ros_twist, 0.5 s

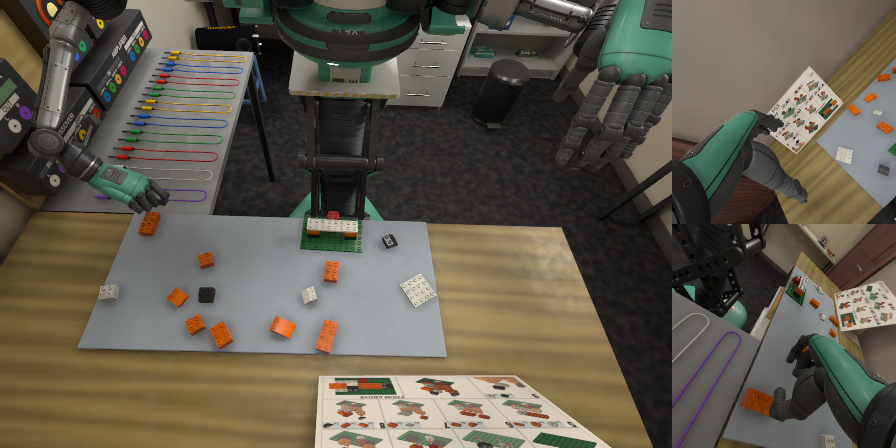R 338 -465 95, 1 0 -100, 10 99 0, 26, tips 16 18 107, 16 75 107, 6 44 74, -10 40 66, -22 39 59. L 458 261 486, 0 0 -100, -97 25 0, 96, tips 15 12 123, 21 -106 124, 4 -106 125, -13 -107 122, -28 -104 102. Base. Camera 773 -18 739, -53 1 -85, -3 100 3

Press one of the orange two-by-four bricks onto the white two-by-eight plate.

right_twist: {linear: {x: 0.001, y: -0.056, z: -0.032}, angular: {x: 0.02, y: 0.00, z: 0.14}}
right_gripper: {position: 0.026}
right_thumb: {thumb_x: 0.000, thumb_y: 0.000, thumb_z: 0.000}
right_index: {index_x: 0.000, index_y: 0.000, index_z: 0.000}
right_middle: {middle_x: 0.000, middle_y: 0.000, middle_z: 0.000}
right_ring: {ring_x: 0.000, ring_y: 0.000, ring_z: 0.000}
right_little: {little_x: 0.000, little_y: 0.000, little_z: 0.000}
left_twist: {linear: {x: 0.000, y: 0.000, z: 0.000}, angular: {x: 0.00, y: 0.00, z: 0.00}}
left_gripper: {position: 0.096}
left_thumb: {thumb_x: 0.000, thumb_y: 0.000, thumb_z: 0.000}
left_index: {index_x: 0.000, index_y: 0.000, index_z: 0.000}
left_middle: {middle_x: 0.000, middle_y: 0.000, middle_z: 0.000}
left_ring: {ring_x: 0.000, ring_y: 0.000, ring_z: 0.000}
left_little: {little_x: 0.000, little_y: 0.000, little_z: 0.000}
cmd_vel: {linear: {x: 0.000, y: 0.000}, angular: {z: 0.000}}
